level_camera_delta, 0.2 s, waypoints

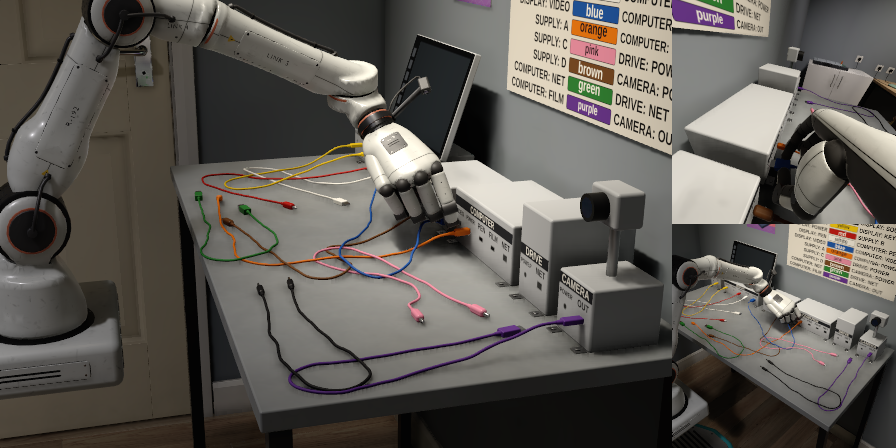R 180 492 1503, 43 90 2, 20 -7 -98, 4, tips 22 49 153, 26 84 157, 9 65 88, -14 62 78, -32 60 71. Base. Camera 1327, 0 31 95, 100 1 0

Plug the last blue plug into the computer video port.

R500500500500500500496t502509496i501491495m500500501r500500501l501500501 B500500500
